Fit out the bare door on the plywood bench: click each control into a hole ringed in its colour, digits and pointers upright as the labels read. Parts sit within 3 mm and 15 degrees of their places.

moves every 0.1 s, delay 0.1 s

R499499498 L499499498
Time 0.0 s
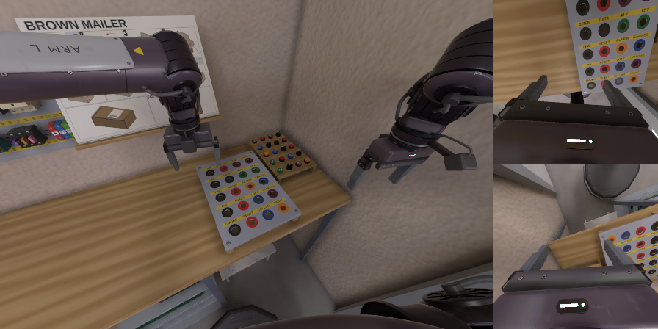C544 R580585322500600500401500483110e608505252 L463591344500600500599500517110e420510283

R499497498 L499497499
R499492499e499492503 L499492499e502493502
R499484499e499484503 L499485498e501486502
R499478498e499479503 L499479498e501481501
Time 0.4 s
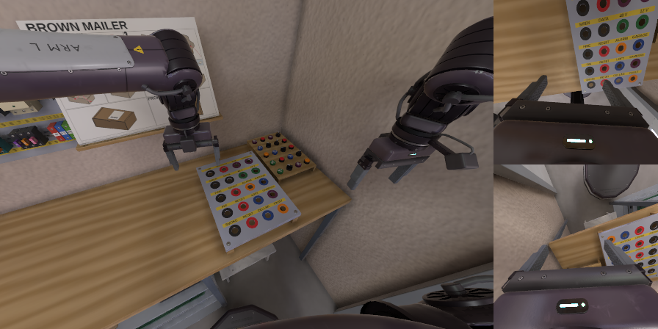C544 R580585322500600500401500483110e608505251 L463590344500600500599500517110e420510282

R499474498e498477502 L499474498e503479501
R499474499e498477502 L499474499e503478501
R500478499e499478503 L499479499e502480501
R500479498e499479503 L499480498e502480502
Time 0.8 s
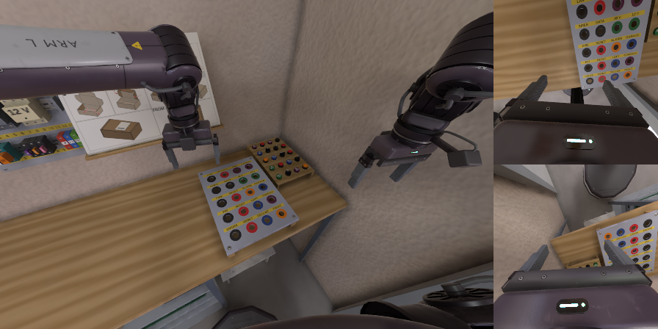C544 R580583322500600500401500483110e607504251 L463589345500600500599500517110e420510282

R499479498e499479503 L500480498e502481502
R499479499e499479503 L500479498e502481501
R499480498e499480503 L499480498e502481502
R499480498e499480503 L498480498e502481502
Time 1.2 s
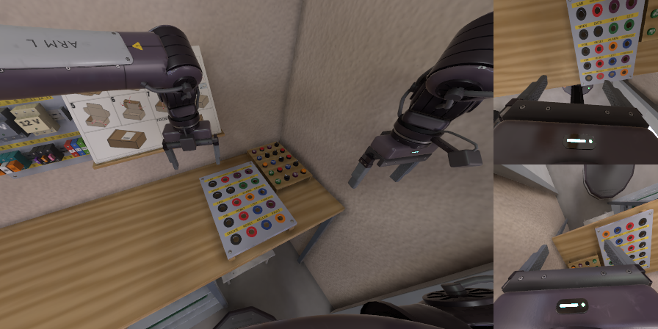C544 R580583322500600500401500483110e607505251 L463589344500600500599500517110e420511282

R499480498e499480503 L499480499e502481502
R499482499e500480504 L499482499e501482502
R499487499e501482505 L499487498e500484503
R499494498e501490504
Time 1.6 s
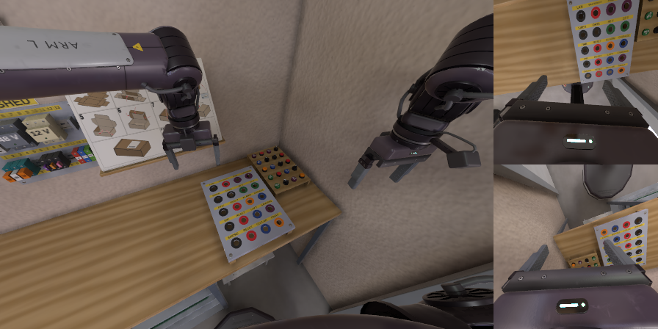C544 R580585322500600500401500483110e608505252 L463590344500600500599500517110e420510283

R499498498
L499499499
hold
hold
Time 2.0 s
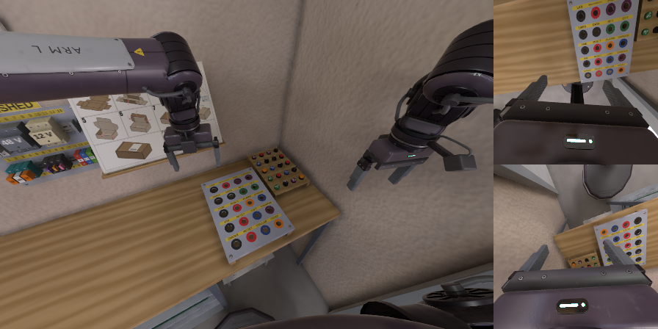C544 R580586322500600500401500483110e608505252 L463591344500600500599500517110e420510283

hold
B500499506
B501497517
B502495530
B502494542
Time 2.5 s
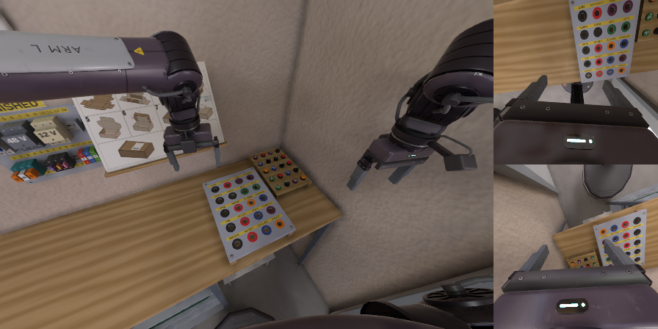C544 R580585322500600500401500483110e608505252 L463591344500600500599500517110e420510283

B503493552
B504491561
B504490568
B504489573
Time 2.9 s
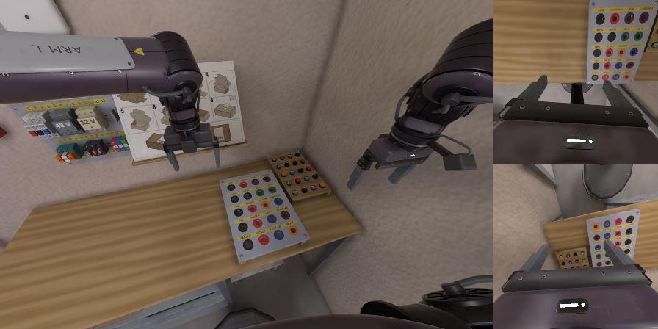C544 R580585322500600500401500483110e607505255 L463591344500600500599500517110e419510281

B504489574
B504489573
B504489571
B504490567
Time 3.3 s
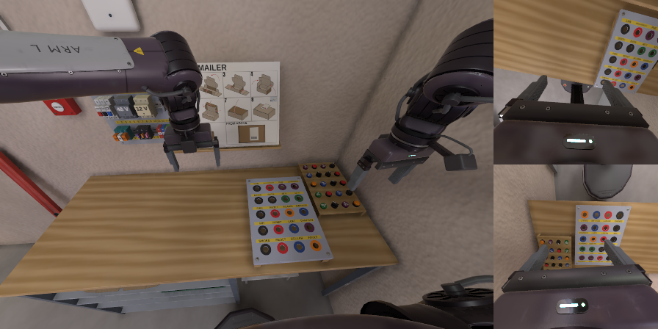C544 R580585322500600500401500483110e607505255 L463591344500600500599500517110e419510281

B503491560
B503493551
B502494540
B502496528
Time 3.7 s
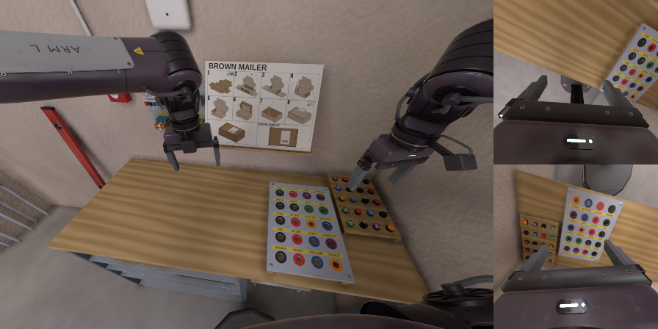C544 R580585322500600500401500483110e608505251 L463591344500600500599500517110e420510282

B501498515
hold
hold
B500500500
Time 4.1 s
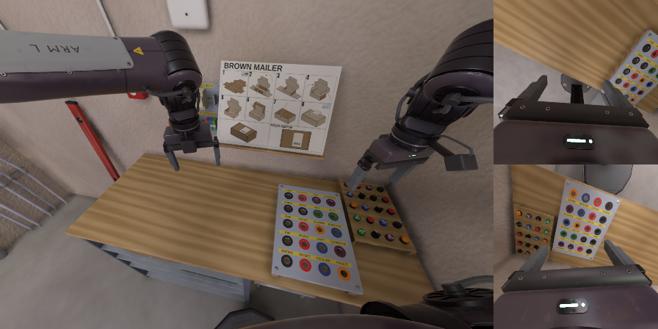C544 R580585322500600500401500483110e608505251 L463591344500600500599500517110e420510282

R499500499500499500500
R500501500500497500500
R501503502501495500500
R502506503502491500500
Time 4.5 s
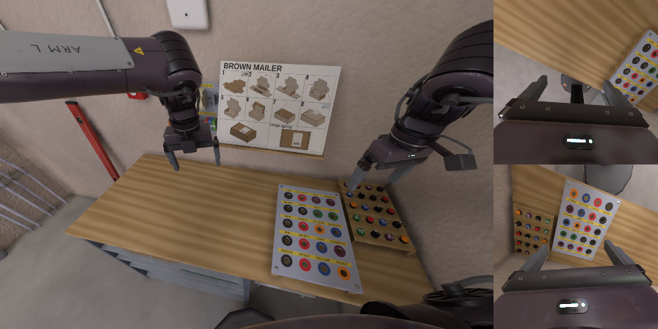C544 R580586322500600500402500480110e608505252 L463591344500600500599500517110e420510283

R504508504502488500500
R505510505502485499500
R505512506503482499500e505507509
R505514507503479499500e507509509
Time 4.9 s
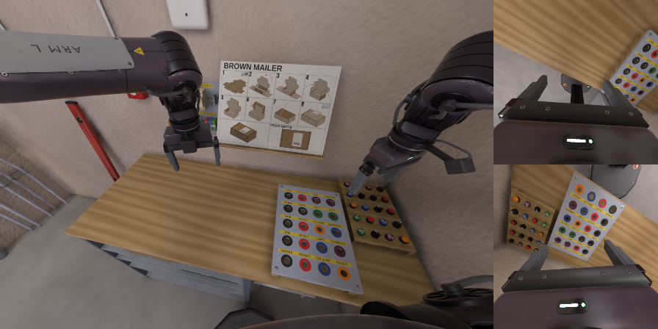C544 R582590325500600502407501464110e609506253 L463591344500600500599500517110e420510283

R507516509503477499500e506508508
R508519509504475498500e505508508
R508521509504473498500e506509508
R507522509504472497500e506510509
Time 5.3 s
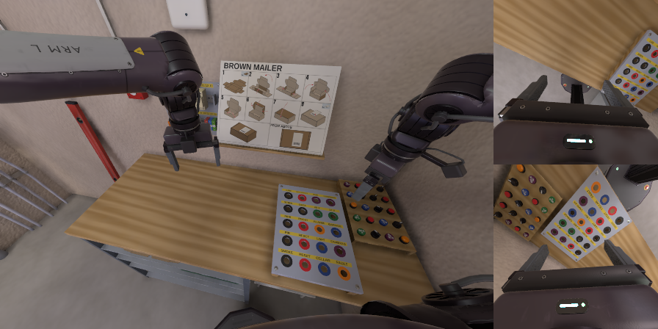C544 R586599330500600508429505430110e613511256 L463591344500600500599500517110e420510282

R508523509505471496500e506511509
R508524508505469495500e507511509
R509525508504469495500e507512509
R509526507504469494500e507513509
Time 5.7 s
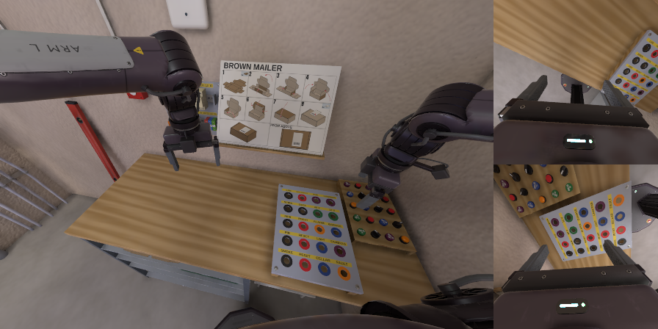C544 R590610334501599514468514406110e616516259 L463591344500600500599500517110e420510282

R508526506504468493500e507514508
R508526505504468492500e507514508
R508526503504470492500e507514506
R508525502504471492500e506514506
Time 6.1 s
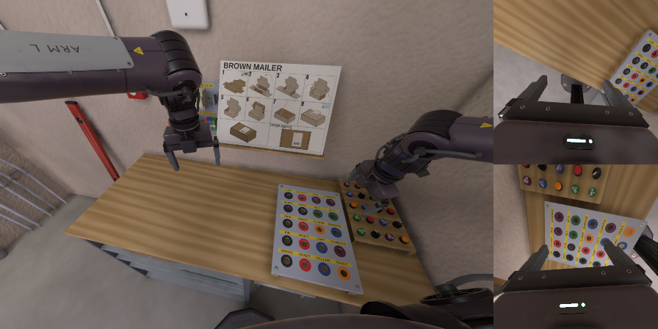C544 R594622337503598520517519403110e619522261 L463590344500600500599500517110e420510282

R508525500503471491500e506514506
R507524499502473490500e506514506
R506523498502475491500e505514505
R506521498502476491500e505514504
